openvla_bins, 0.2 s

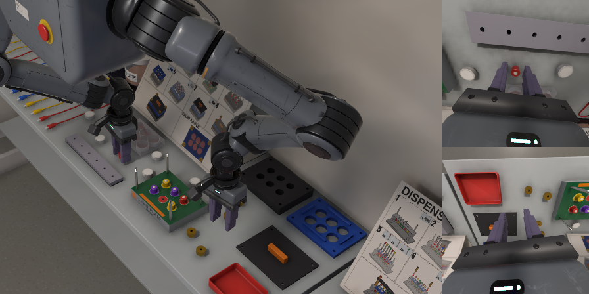R 5 171 1730, -4 77 64, -75 -45 49, 36. L -279 19 2072, -5 76 64, -56 -55 62, 34. Base. Camera 1381, 4 -76 -64

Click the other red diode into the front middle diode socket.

128 128 128 128 128 128 97 128 128 129 128 128 128 0 128 128 128
